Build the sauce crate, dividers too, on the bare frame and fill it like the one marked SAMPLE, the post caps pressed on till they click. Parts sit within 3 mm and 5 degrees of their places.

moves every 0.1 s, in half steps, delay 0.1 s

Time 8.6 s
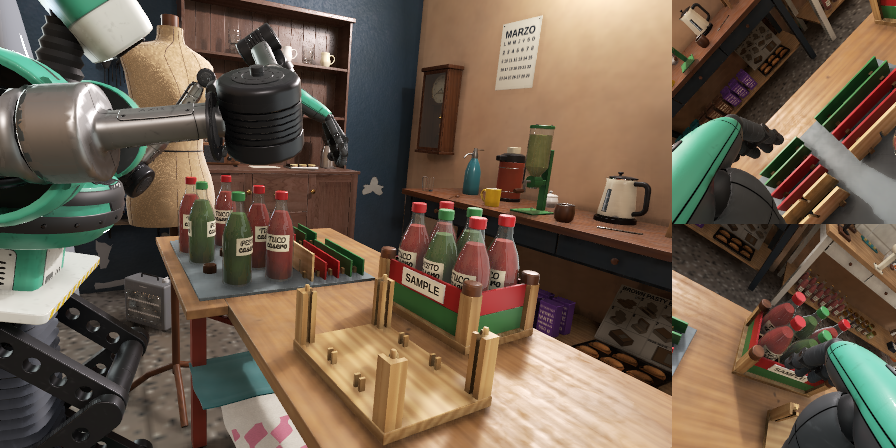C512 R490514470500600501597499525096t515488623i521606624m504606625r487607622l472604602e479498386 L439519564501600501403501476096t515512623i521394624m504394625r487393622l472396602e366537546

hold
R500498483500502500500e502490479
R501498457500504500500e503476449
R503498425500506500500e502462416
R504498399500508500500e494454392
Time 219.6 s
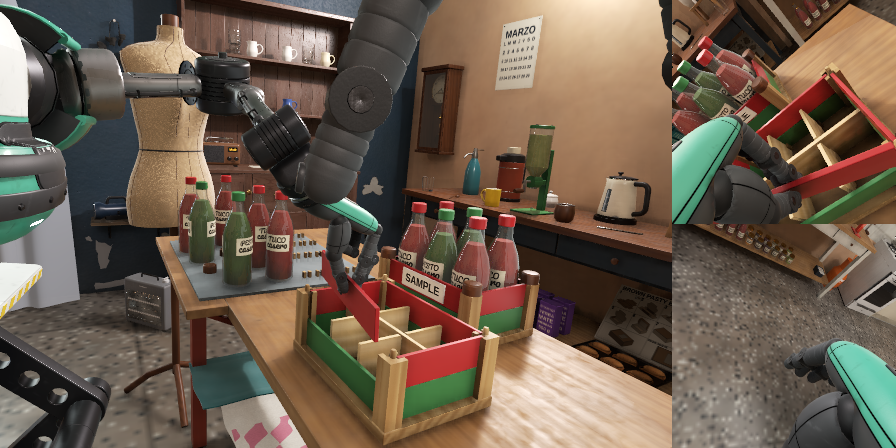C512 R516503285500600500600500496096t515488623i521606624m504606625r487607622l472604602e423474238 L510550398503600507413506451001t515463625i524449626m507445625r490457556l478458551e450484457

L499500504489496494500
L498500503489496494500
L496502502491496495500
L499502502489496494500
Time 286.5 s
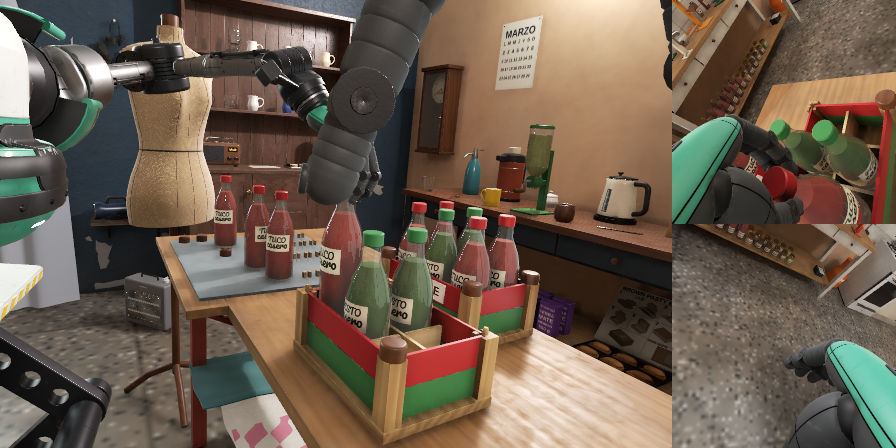C512 R516503285500600500600500496096t515488623i521606624m504606625r487607622l472604602e423474238 L506524423505600499405505532020t514470624i523436625m506434625r490457556l478458551e414476482

L498534499e502506501
L500540500i498516494e506508499
L500540500t505467485e504510501
L498536499e504512501
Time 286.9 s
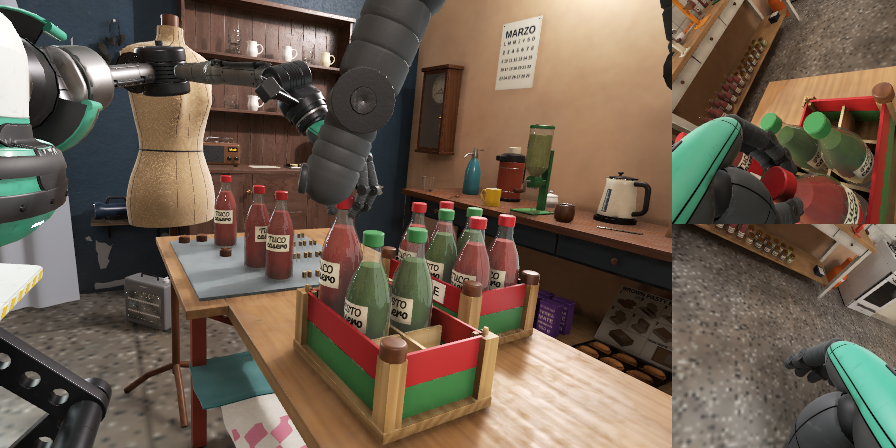C512 R516503285500600500600500496096t515488623i521606624m504606625r487607622l472604602e423474238 L507531423504600499405504532020t514470624i523436625m506434625r490457556l478458551e415478482

L498528499e502506501
L498520499
L498512499
L497510500
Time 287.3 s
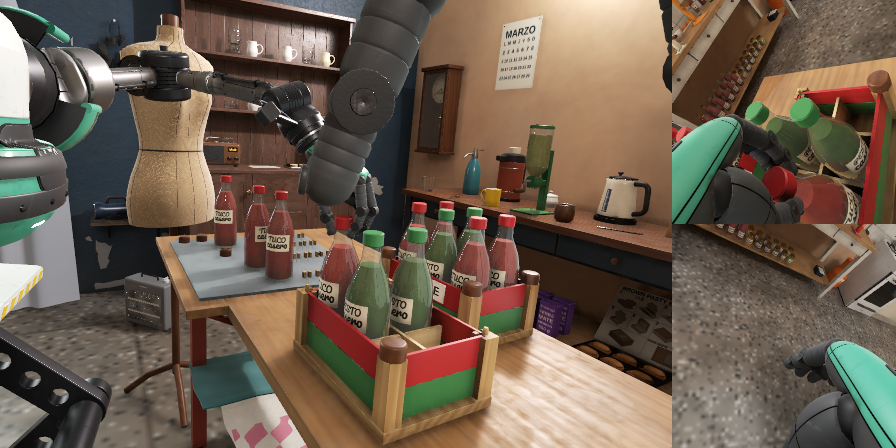C512 R516503285500600500600500496096t515488623i521606624m504606625r487607622l472604602e423474238 L507538422504600499405504532020t515470624i523436625m506434625r490457556l478458551e415479482

L497508500t502482494i499508497m500510496
L497506500t500501500i500501500m500501500
Li500499500m500499500
Lt500502500i500499500m500499500
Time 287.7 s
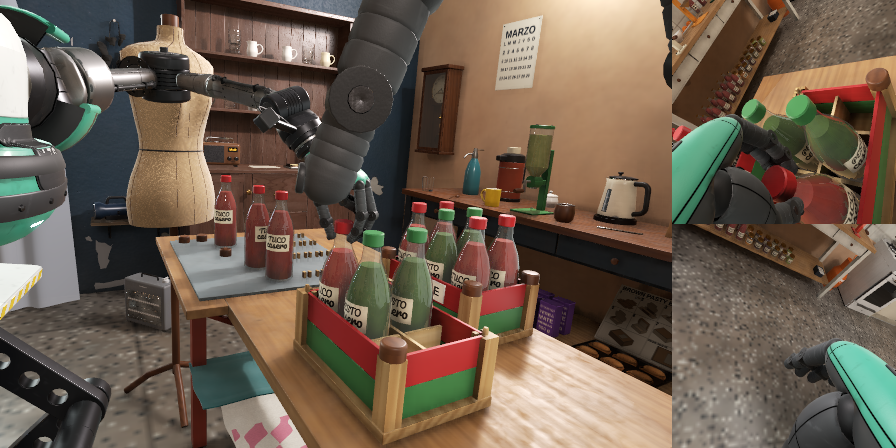C512 R515503285500600500600500496096t515488623i521606624m504606625r487607622l472604602e423474238 L507539422505600499405505532022t515472624i524435625m506433625r490457556l478458551e415480482

Lt500501500i500498500m500498500
Lt500502500i499498500m500498500
Lt500509500i499491500m500492500r500502503l500502503
L500500500i500490500r500501503l500501503
